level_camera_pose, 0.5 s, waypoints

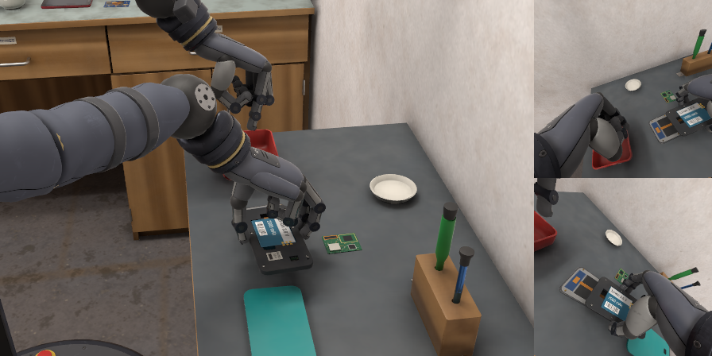R 5 565 723, 1 100 -7, 97 1 22, 64, tips 15 9 124, 24 87 125, 6 87 125, -10 43 56, -22 41 51. L -28 498 892, 9 94 -33, -97 0 -26, 0, tips 21 -44 80, 17 -48 125, 6 -44 74, -10 -40 66, -22 -39 59. Base. Camera 1489, 0 56 83, 100 1 0
R501641431501600493597501522064t500500500i500500500m500500500r500500500l500500500 L493624473509594467403500474000t500500500i500500500m500500500r500500500l500500500 B500500500

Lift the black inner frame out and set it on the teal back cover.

R502641409501600494599500516049t500512500i500494500m500494500r500499500l501499501
